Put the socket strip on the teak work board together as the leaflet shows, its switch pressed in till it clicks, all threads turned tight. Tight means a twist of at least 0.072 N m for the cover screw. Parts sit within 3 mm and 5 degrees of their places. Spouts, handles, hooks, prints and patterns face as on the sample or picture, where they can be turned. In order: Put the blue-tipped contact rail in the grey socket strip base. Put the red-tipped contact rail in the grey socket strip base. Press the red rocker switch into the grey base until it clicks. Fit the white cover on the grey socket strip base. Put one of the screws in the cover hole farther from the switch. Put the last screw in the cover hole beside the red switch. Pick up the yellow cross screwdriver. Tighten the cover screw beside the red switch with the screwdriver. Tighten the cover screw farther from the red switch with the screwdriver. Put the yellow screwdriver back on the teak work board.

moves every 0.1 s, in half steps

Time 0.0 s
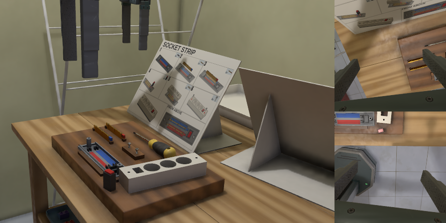C520 R464540409500600500546500411128e417472338 L475551543500600500546500411128e391497557

R496498502 L496498502
B501495500
B504482500
B508467501
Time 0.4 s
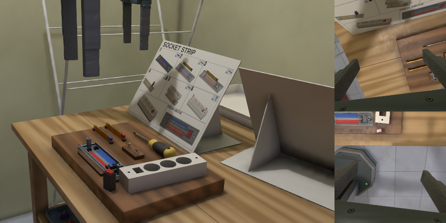C520 R466539407500600499546499411128e419472336 L477551541500600500546500411128e393497555

B510456501
R507504489 B510454500
B508462500
B505478500
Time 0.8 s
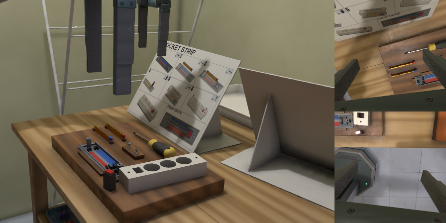C520 R480541390499600501546501411128e431472322 L490551525499600501546501411128e405497541

L486496513
hold
hold
hold
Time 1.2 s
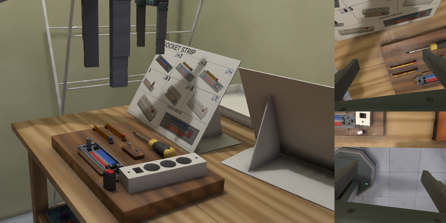C520 R478539393500600499546499411128e432472321 L488551528500600500547500412128e405497541

hold
hold
hold
hold
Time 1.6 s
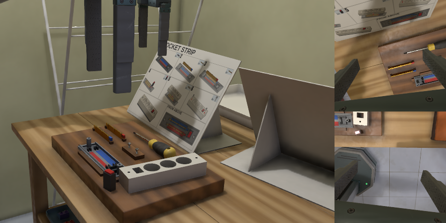C520 R479540391499600500546500411128e432472320 L489551526500600500546500411128e406497539

hold
hold
hold
hold
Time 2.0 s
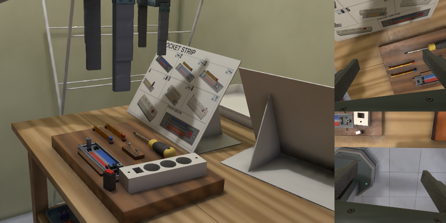C520 R479540392500600500546500411128e432472320 L489551526500600500546500411128e406497540

hold
hold
R496496500500502500500
R497498494500504500500
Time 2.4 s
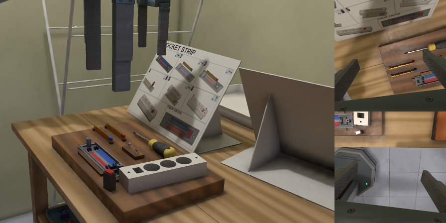C520 R479540392500600500546500411128e432472320 L489551526500600500546500411128e406497540

R497498490502506498500
R500498484502508498500
R498498482502510498500e491504487
R499500478502512500500e489504487
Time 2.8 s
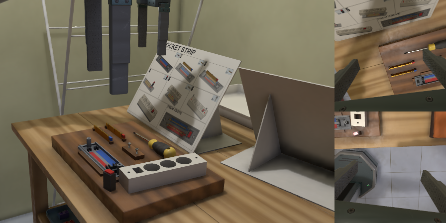C520 R479540389500600501541501409128e430474318 L489551526500600500546500411128e406497540

R499500474504514500500e486506482
R499500470504516500500
R500500466504518498500
R498504464504520498500e483518472
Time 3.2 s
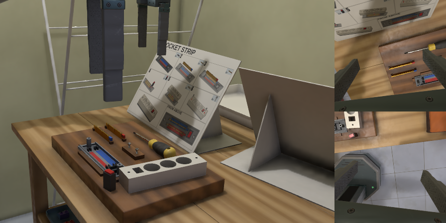C520 R480540383501600504532504405128e427476314 L489551526500600500546500411128e406497540

R496506463506522499500e479518469
R496508461508522501500e479520469
R495510459508524501500e480526467
R495512459508524503500e480530465
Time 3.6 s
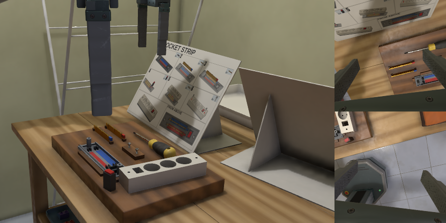C520 R479542376501600509518509402128e423480307 L489551526500600500546500411128e406497540

R495514459508526503500e480532465
R494518461510526503500e482536466
R494522463510528503500e482542464
R492526465511528505500e482546462
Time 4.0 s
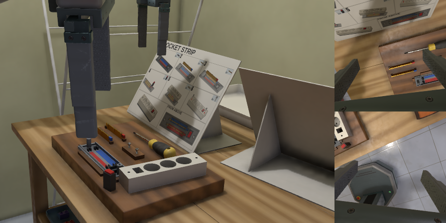C520 R479545370501599514504514401128e419487300 L489551526500600500546500411128e406497540

R492530467511528507500
R491532471511528507500
R491536477513528508500
R490538483513526510500e493562469
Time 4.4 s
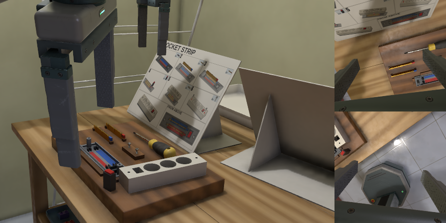C520 R478552364500597523484523404128e415496293 L489551526500600500546500411128e406497540

R489540489513526510500e497566471
R491542495513524512500e505566476
R492544503513524512500e506568479
R493546509513522514500e514570483
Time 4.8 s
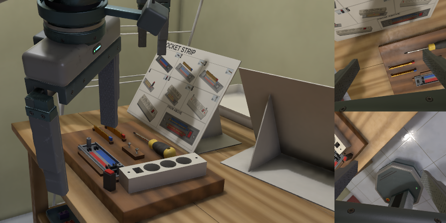C520 R477560364497595532468529410128e414507288 L489551526500600500546500411128e406497540

R492546517513520514500e519572488
R493546525512518516500e527574493
R492544531512516516500e530574497
R493542540510516515500e536574502
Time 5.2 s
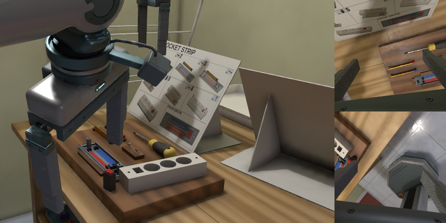C520 R476568368492592539456532416128e417519286 L489551526500600500546500411128e406497540

R493540545508514515500e540570507
R492536551506512515500e543564511
R492534555506510515500e547558515
R493530560504510515500e548552518
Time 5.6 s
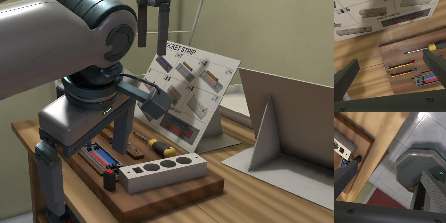C520 R475575377487589544447531421128e424530288 L489551526500600500546500411128e406497540

R493526562505508513500e552544522
R493522564503506512500
R490518565501504512500
R490516567497504512500e560526537 Le505504494
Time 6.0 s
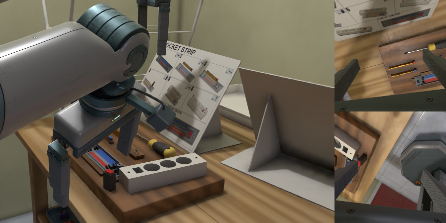C520 R474579388482587546441528424128e432537292 L489551526500600500546500411128e406497540

R490512565495504509500e558516539
R490508567493504509500e561508543
R488506569491504507500e563500548 Le507502495
R489504563491504507500e557494545 Le507504493
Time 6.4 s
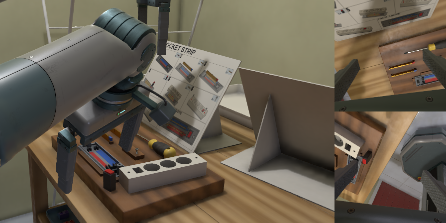C520 R473581399478588542438521424128e442539299 L489551526500600500546500411128e406496540

R490502555489504505500e551486544 Le507506491
R488498551490504503500e547478546
R489496545488504501500e545474545
R491494541486504500500e543466545
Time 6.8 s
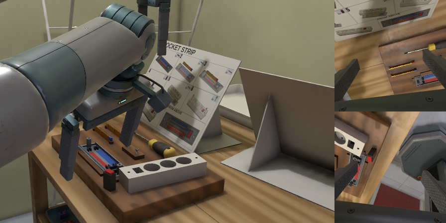C520 R472582407477590537436514424128e451536306 L489551526500600500546500411128e406497540

R494494538484504498500e543466547
R494492534484506498500e537458545
R495492528484506496500e530458538
R495492522485508494500e526452539
